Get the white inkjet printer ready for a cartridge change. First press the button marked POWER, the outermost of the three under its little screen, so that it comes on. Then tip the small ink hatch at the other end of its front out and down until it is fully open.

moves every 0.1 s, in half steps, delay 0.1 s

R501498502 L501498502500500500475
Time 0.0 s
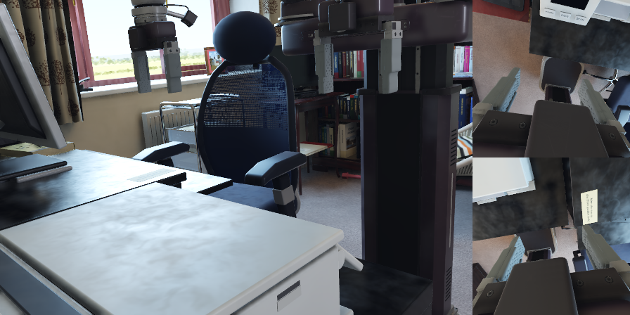C513 R460512472500600500429500571094e497403502 L544514414500600500429500570094e571396438

L503522498494500506500
L506556491484500517468
R503498501 L506580487478500525500
L504582483476500526475
L501578483474500526500
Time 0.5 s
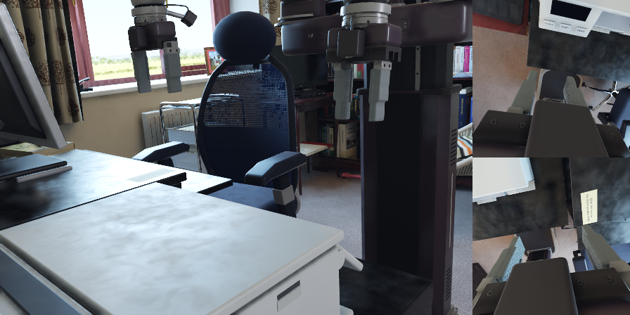C513 R460512472500600500429500571094e497403502 L545526412488599490429499570030e569402435

L498572482475500527481
L496566482474500526500
L492562479474500526500
L489558479474498526500
L486554478474498526500
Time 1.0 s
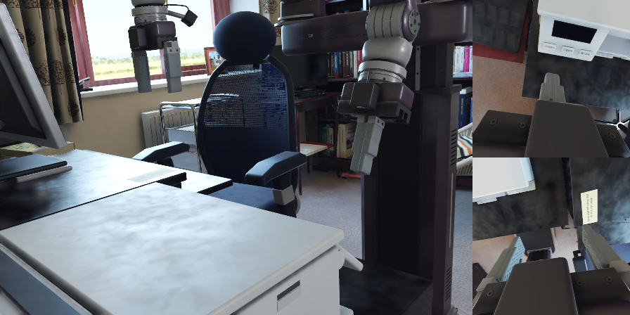C513 R460512472500600500429500571094e497403502 L543544406467589469429499570000e565421428

L483552476474500523500
L479552473477500519500
L484540477485498514500
L494518490493500507500
L500502500497500502500
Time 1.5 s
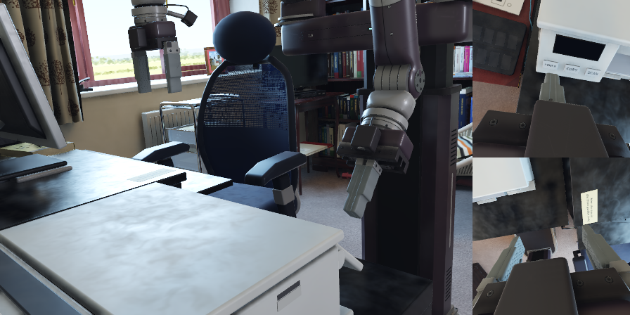C513 R460512472500600500429500571094e497403502 L538557400454576454428500570000e562443424

hold
hold
L499502498
L488522484
L477540470498502501500
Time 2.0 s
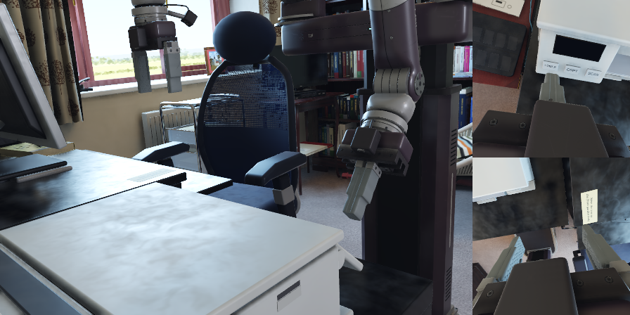C513 R460512472500600500429500571094e497403502 L538557400454575453428500570000e562444424

L475542471
L479534478
L487522487
L493512493
L497506495
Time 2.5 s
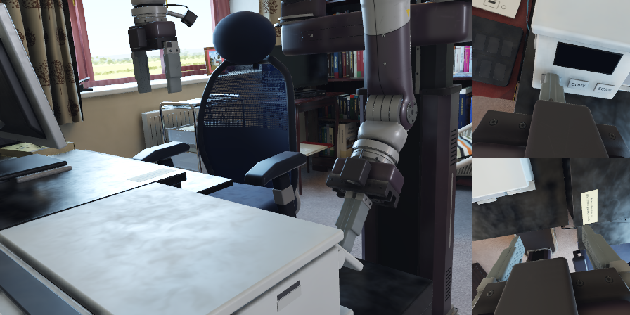C513 R460512472500600500429500571094e497403502 L532567394454575453429500571000e561454423

L497504495
hold
hold
hold
R523530491494500509500 L511482510
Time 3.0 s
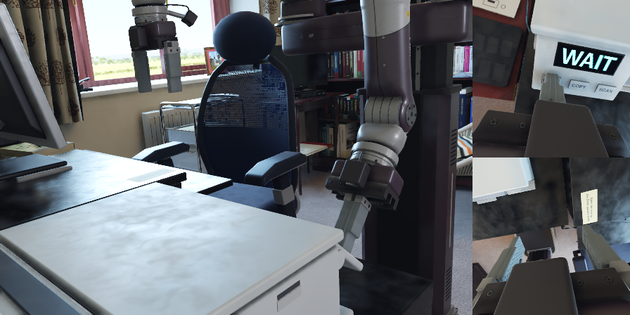C513 R460512472500600500429500571094e497403502 L532567393454575453429500571000e561455422

R545562482484500517500 L526460524
R556576477479500523500 L538442535
R556576477476500522500 L541436540501500502532
R552576475473500521500 L539440540
R544576473473498521500 L533448534500500500540
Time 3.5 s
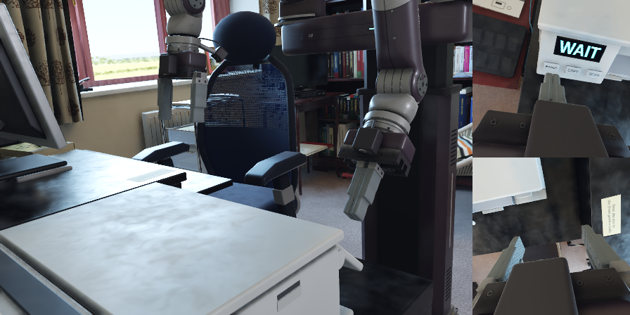C513 R471529466485598485429500571094e500407497 L539555400453575453429499570015e562444424

R538574470471498522500 L526462526500500500534
R534570467470498521500 L519472519500500500540
R526564470469500519500 L512484512500500500529
R517558471468498520500 L506492506
R511554472471498522500
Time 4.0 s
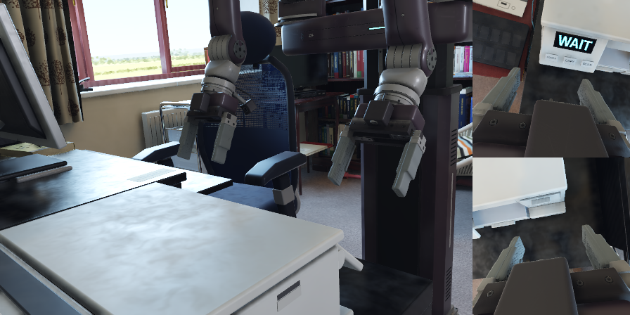C513 R479547458468587462428504570094e502425488 L544548405453575453429500570094e565436426

R502550473476502526500 L501498502
R492550472482504525500
R486550473489502523500
R491532485493502516500
hold
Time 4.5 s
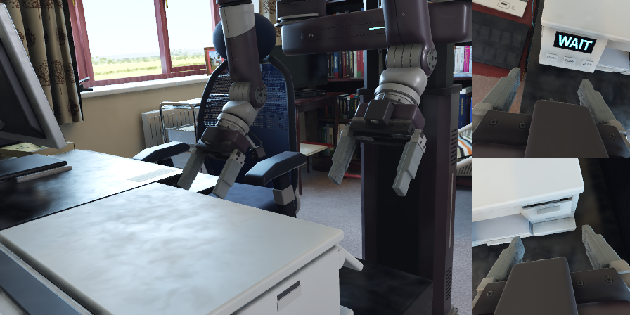C513 R477561451451572450429500570094e506448482 L544548406453575453429500570094e565436426

R501498502
hold
hold
hold
L501496502
hold
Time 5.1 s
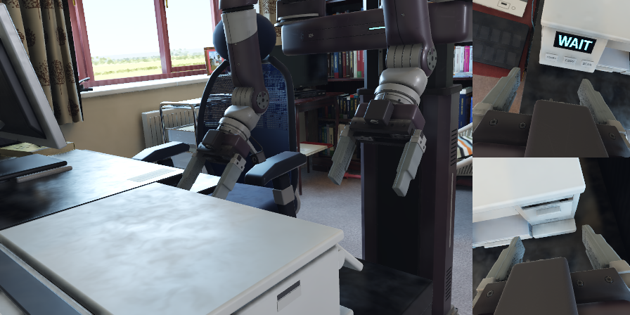C513 R477561451450571450429500570094e507451481 L544548406453575453429500570094e565436426

hold
hold
R487512487500500500479
R473522475500498500466
R467522469
R468514471500500500497
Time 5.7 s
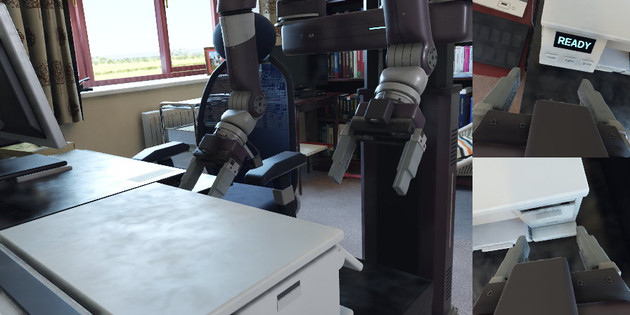C513 R475563449450571450429500570076e505453481 L545547406453575453429500570094e565435426

R476506477
R487500487
R497498495
R499498498
hold
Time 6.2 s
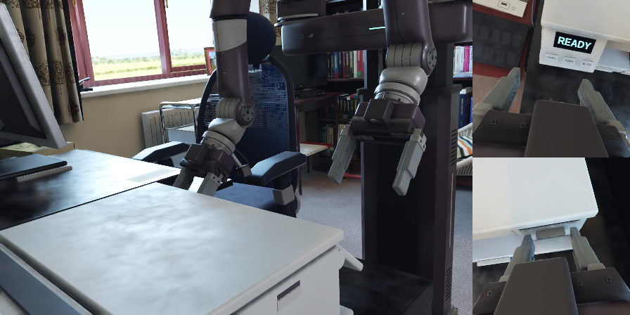C513 R469566443450571450429500570058e503456480 L545547406453575453429500570094e565435426

R501498502500500500479
hold
R501498502
hold
hold
R506498506498500501492
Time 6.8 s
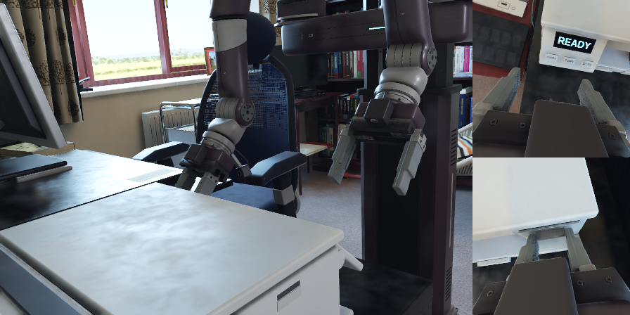C513 R469566443450571450429500570045e503456480 L545547406453575453429500570094e565435426

R512500512497500502500
R519506519494500506500
R525510525493500507500
R527518528489498509500
R526524526490498511500
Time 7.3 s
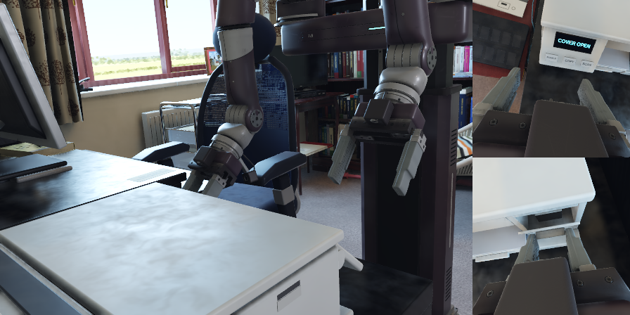C513 R472568446447565446429500571045e505460481 L544547406453575453429500570094e565435426

R522532524490498511500
R519534519490500511500
R514534515490498511500
R509534511493498507500
R507530507494498506500
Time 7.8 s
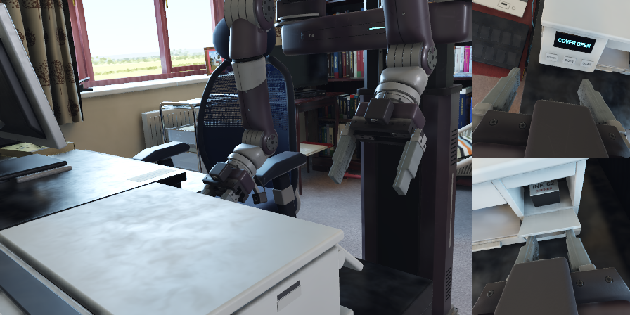C513 R476576450441554440429500570045e509474483 L545547406453575453429500570094e565435426

R505524504496500505500
R502520503
R502516503502498499500
hold
R502508503
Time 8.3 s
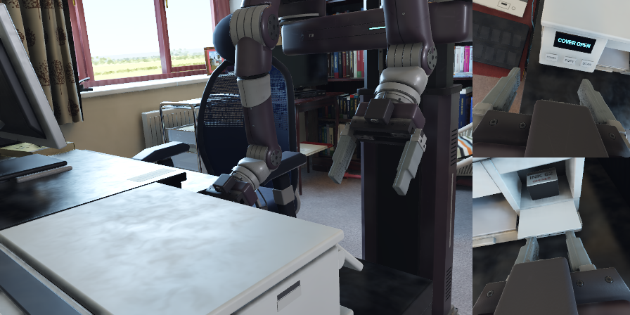C513 R476581450439548438429500570045e511483485 L545547406453575453429500570094e565435426

hold
hold
R502508503503498498510
hold
hold
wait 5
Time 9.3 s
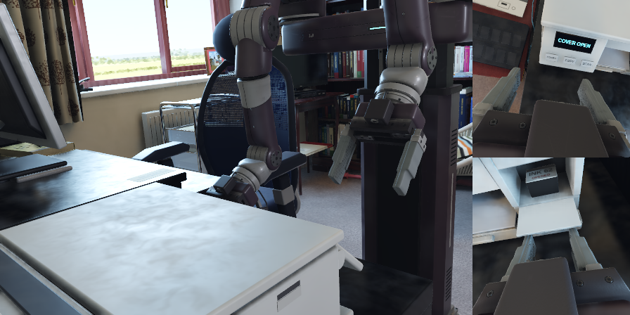C513 R477582451439549438429500570055e511484486 L545547406453575453429500570094e565435426

R511496510502500499519
R525496525
R538486538504500495520
R546466547513500487500
R542442545521500480500
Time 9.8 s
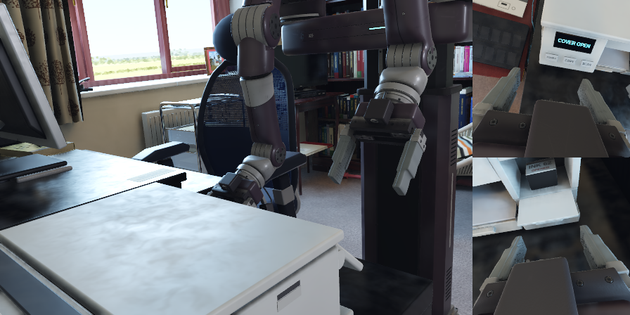C513 R481581455440552439428500570094e512482485 L545547406453575453429500570094e565435426

R534422536523500476500
R521430522519500481500
R509462511511500491500
hold
hold
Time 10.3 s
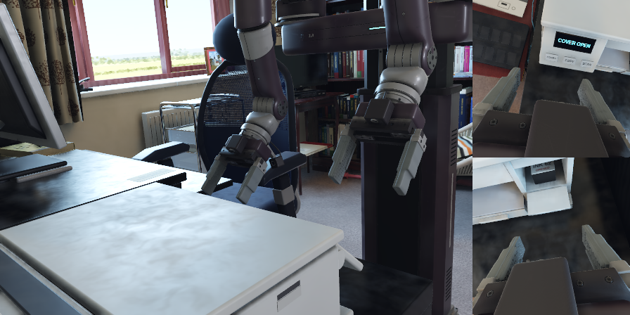C513 R488566462450569448428500570094e511458482 L545547406453575453429500570094e565435426

hold
hold
hold
hold
hold
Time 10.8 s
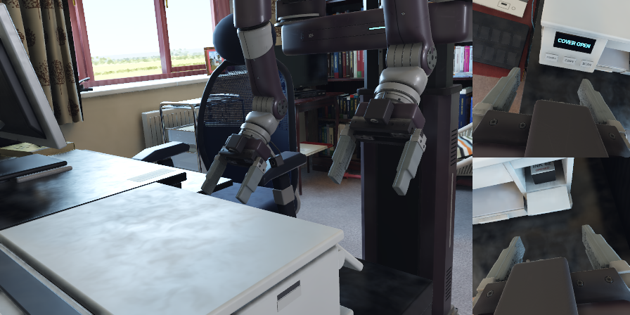C513 R488566462450570449428500570094e511457482 L545547406453575453429500570094e565435426

hold
hold
hold
hold
hold
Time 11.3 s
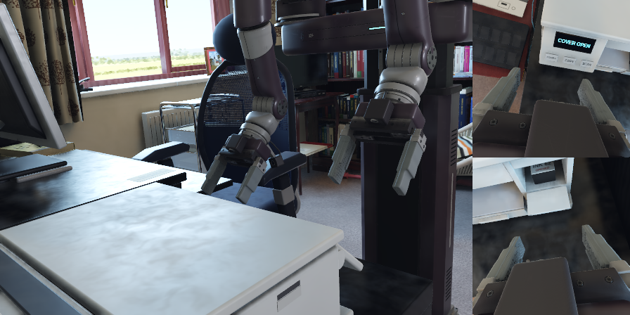C513 R488566462450570449428500570094e511458482 L545547406453575453429500570094e565435426

done
